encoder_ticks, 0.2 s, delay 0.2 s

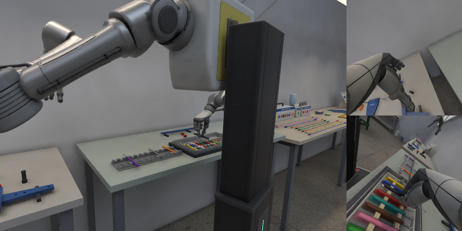R joints 51 90 -123 125 47 10 -14, 299 -365 925, 1 8 -100, 27 96 8, 0, tips 17 40 134, 17 62 136, 7 48 71, -11 45 64. L joints 13 58 -11 143 41 -95 51, 501 336 1174, 0 0 -100, -100 0 0, 104, tips 9 10 133, 25 -112 135, 6 -113 135, -11 -113 131. Torso joints 918. Base. Camera -341 658 1261, 63 -75 -18, -77 -64 2
2626,3078,647,3476,2584,2161,1890,0,17,40,134,17,62,136,7,48,71,-11,45,64,2197,2704,1921,3676,2516,971,2627,104,9,10,133,25,-112,135,6,-113,135,-11,-113,131,918,0,0,2048

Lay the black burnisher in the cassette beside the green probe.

2622,3119,553,3313,2334,2360,2082,0,17,46,133,19,54,133,7,48,71,-11,45,64,2194,2703,1921,3676,2514,973,2626,104,9,10,133,25,-112,135,6,-113,135,-11,-113,131,920,0,0,2048
